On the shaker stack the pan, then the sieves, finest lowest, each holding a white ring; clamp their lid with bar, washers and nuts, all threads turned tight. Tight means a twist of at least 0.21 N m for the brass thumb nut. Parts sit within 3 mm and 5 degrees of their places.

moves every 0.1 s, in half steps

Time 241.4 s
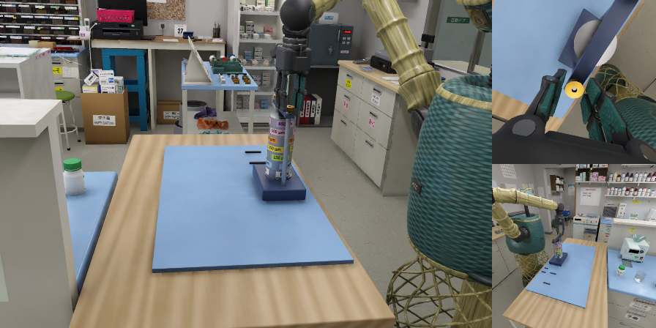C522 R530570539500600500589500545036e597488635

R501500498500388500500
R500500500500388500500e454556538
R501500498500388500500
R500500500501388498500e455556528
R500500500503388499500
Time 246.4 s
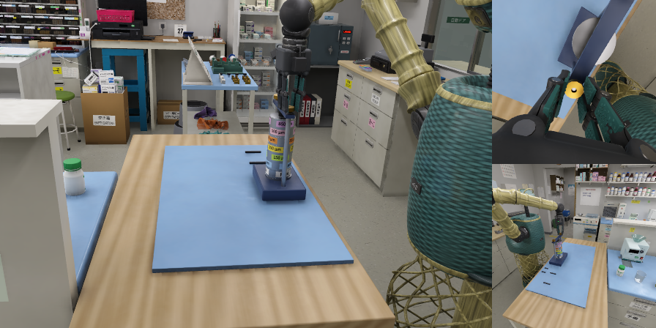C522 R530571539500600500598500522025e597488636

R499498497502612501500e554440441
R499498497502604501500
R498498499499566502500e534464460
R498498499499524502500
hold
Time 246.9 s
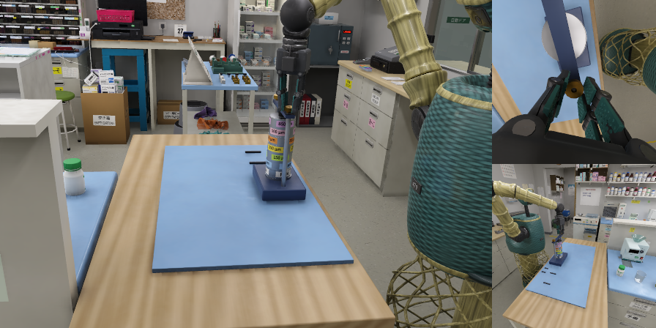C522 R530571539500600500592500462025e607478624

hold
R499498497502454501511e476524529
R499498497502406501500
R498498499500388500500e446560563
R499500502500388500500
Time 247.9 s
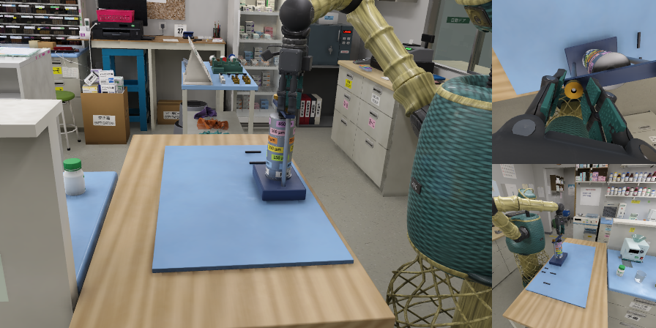C522 R530571539500600500526500596036e586501644

R501500498500388500500e461550524
R500500500500388500500e463550520
R500500500502388501500
R501500498502390501500e465546514
R501500498500388500500
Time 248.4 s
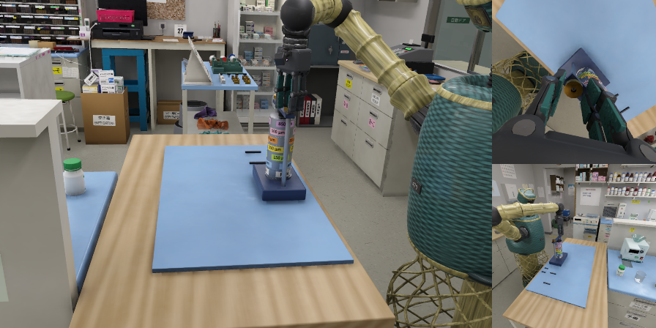C522 R530571538499600500430499572036e577513649

R498502499501388498500e466546511
R498500499500388500500
R501500498500388500500e470544506
R503500499502388501500
R500500500502390501500e471542504
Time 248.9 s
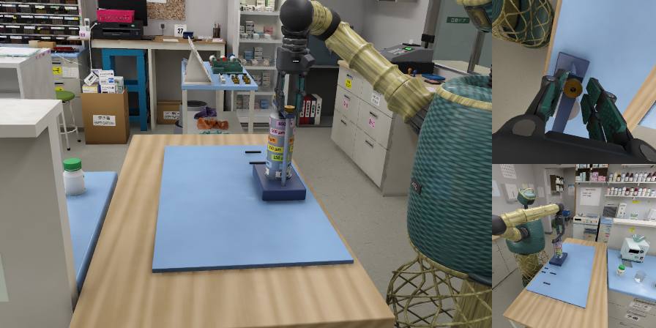C522 R530571539500600500403500476036e569525652

R501500498500392500500
R499502497500392500500e474538501
R501500498500394500500e475538499
R500500500502394501500
R500500500502394501500e475536497
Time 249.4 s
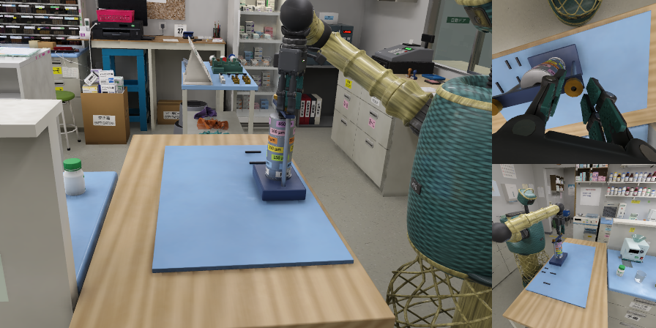C522 R530571539499600500468500405036e562535652

R501500498501394498500
R501502498501394498486e475538497
R500500500500448500500
R500500500500534500500
R500498500500590500500e518470503
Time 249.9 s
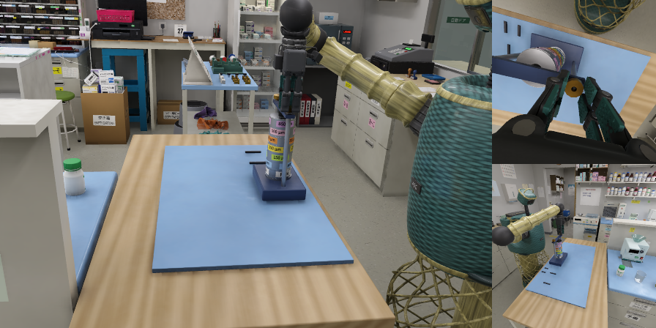C522 R530571538500600500500500400027e559540652

R500498500500606500500
R500498500500608500493e523464500
R501498498500608500504
R501498498500608500500e524462498
R501498498500608500500
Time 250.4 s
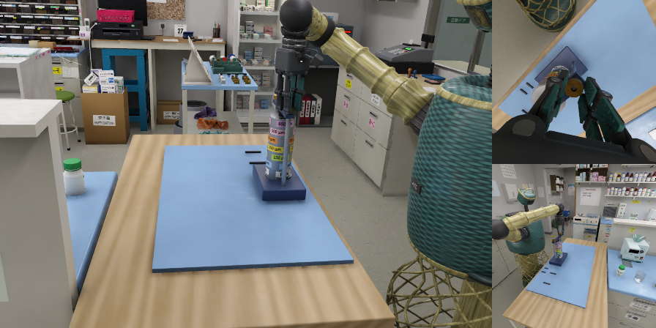C522 R530571539500600500416500446027e565531652

R501498498500608500500e525462497
R500498496500608500500
R500498496500610500500e526460493
R500498496500612500500
R497498497500612500500e529458492
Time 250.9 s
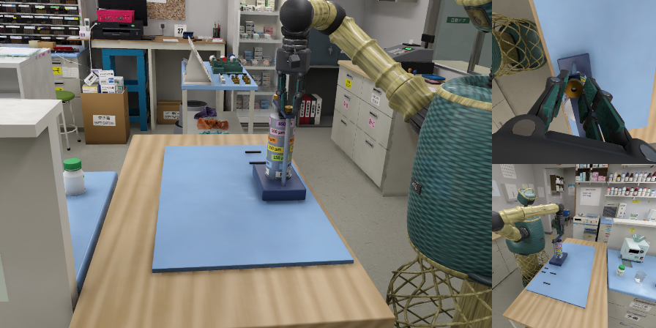C522 R530571539501600501410500544027e572520651

R497498497499612502500
R497498497499612502500e529458490
R497498497499612502500
R497498497499612502500e534454483
R497498497499612502500
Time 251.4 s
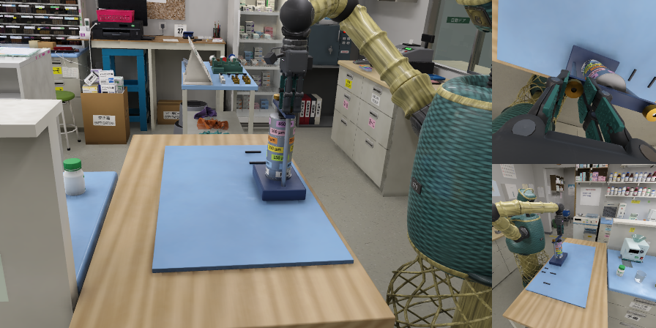C522 R530571539500600500493500600026e581508648

R496498499500612500500e538450478
R498498499500614500500e540450474
R498498499500614500500e541448471
R498498499500612500500e545444466
R498498499502612501500e547442460
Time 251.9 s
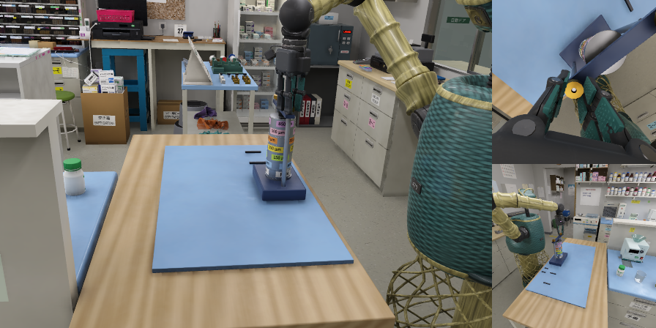C522 R530571539501600499583500556026e591495641

R499498497502612501500
R499498497502612501500e552440447
R499498497502612501500e552442442
R498498499500598500500
R498498499499558502500
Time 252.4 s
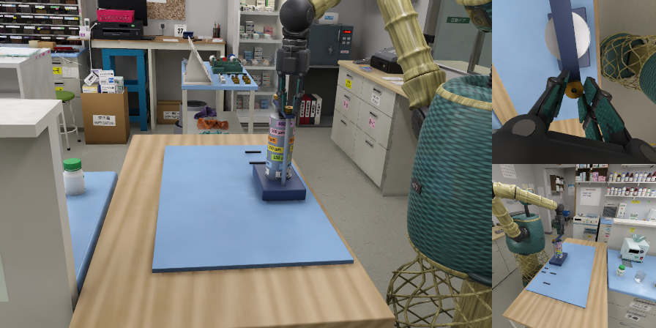C522 R530571539500600500594500465026e605480627

Re509490488
R498498499502502501500
hold
hold
R498498499500456500510e477524528
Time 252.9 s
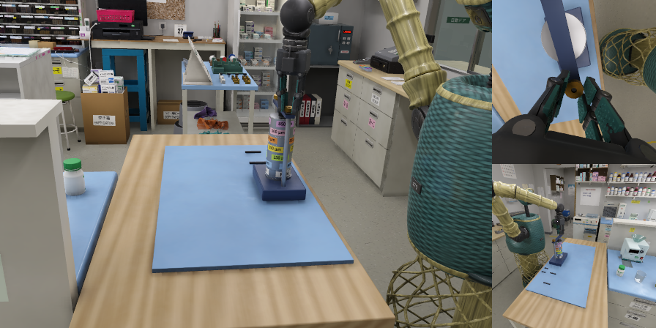C522 R530571539500600500593500464026e606478625

R498498499500412500500e457548552
R498500499500394500500e448556558
R500500500500394500500e451556552
R501500498500396500500e453554546
R501500498500396500500e455554541
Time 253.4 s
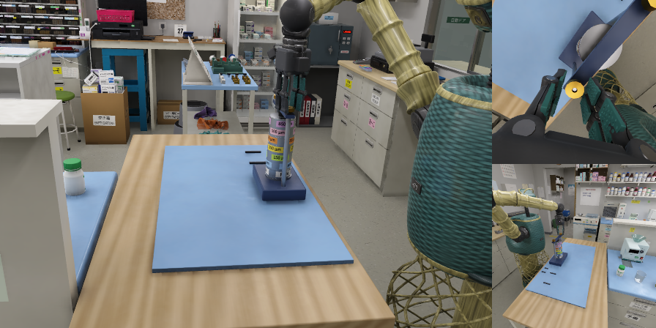C522 R530571539500600500582500557036e594492639

R500500500500396500500
R500500500500396500500e459550529
R501500498502396501500e458552527
R501502498502396501500
R500502500501396498500e464546521
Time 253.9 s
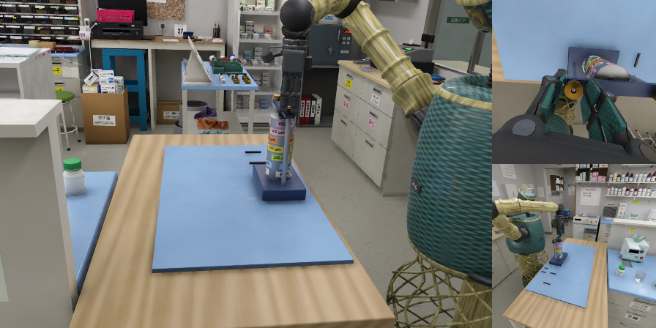C522 R530571539500600500499500600036e583505646

R501500498501396498500e463548518
R498500499500398500500
R500500500500396500500e469542514
R503500499500396500500
R501502498502396501500e469542510
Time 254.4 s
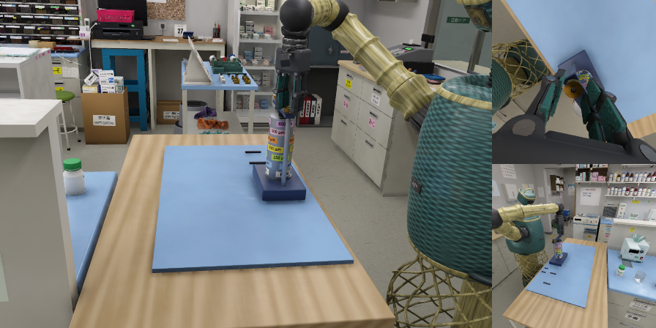C522 R530571539500600500417500556036e575516650

R498500499502396501500
R500500500500396500500e472542507
R501500498500396500500
R501500498500396500500e473540503
R501500498502394501500
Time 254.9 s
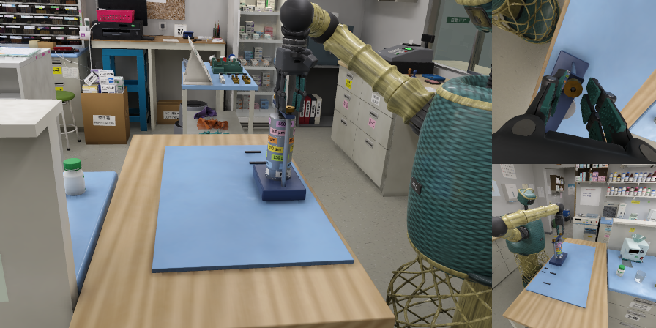C522 R530571538500600500407500463036e567527652

R500500500502396501500e474538501
R500500500500396500500
R501502498501396498500e475538499
R501500498502396501500
R499500497502410501482e479530499
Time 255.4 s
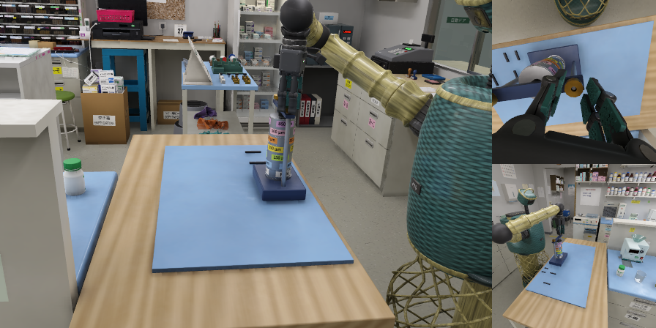C522 R530571538499600500478500403036e561537652

R500500500500484500500
R500502500498564499500e513480500
R501500498500604500500
R498500499500612500500e524462498
R498500499500612500500
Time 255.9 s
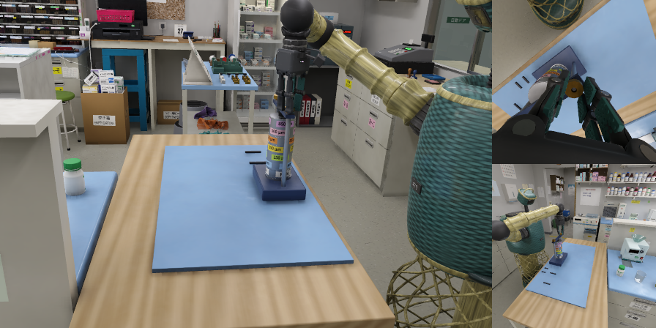C522 R530571539500600500424500435025e564532652

R498500499500612500500e524464498
R498500499500612500490
R498500499500612500500e526460495
R498500499500612500500
R498500499500612500500e528458493
